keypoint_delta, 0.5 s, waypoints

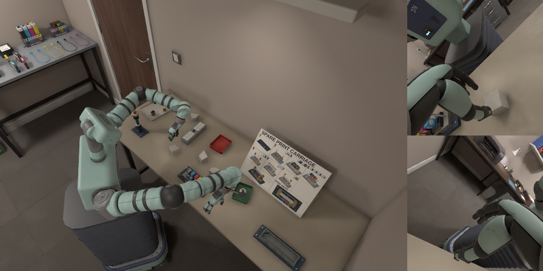R 39 1134 563, 0 100 1, -84 0 -55, 63, tips 13 2 105, 18 77 106, 3 77 105. L -200 1200 1065, 0 100 0, 64 0 76, 24, tips 13 -14 105, 13 -64 105, 6 -36 62. Base. Camera 1314, -1 74 67, 100 1 0

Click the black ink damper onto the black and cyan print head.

R500500500503500503496500498t500499500i500500500m500500500 L408521656495499499504499503t500500500i500501500m500500500 B500500500
